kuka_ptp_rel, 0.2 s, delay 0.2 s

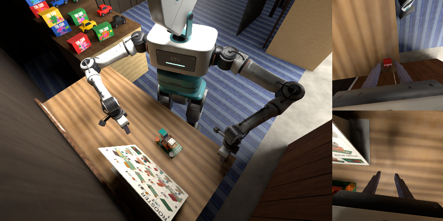R joints 74 48 -81 105 78 -89 83, 448 -220 83, 0 0 -100, -46 -89 0, 51. L joints 77 71 -97 112 70 -77 -67, 403 383 36, 6 14 -99, -92 38 0, 51. Torso joints 384. Base. Camera 749 195 938, -50 -22 -84, -34 94 -4

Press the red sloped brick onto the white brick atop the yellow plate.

L: PTP_REL {A1 -0.35, A2 -0.25, A3 -0.13, A4 -0.38, A5 -0.19, A6 0.34, A7 0.00}
L: GRIP(11.4)
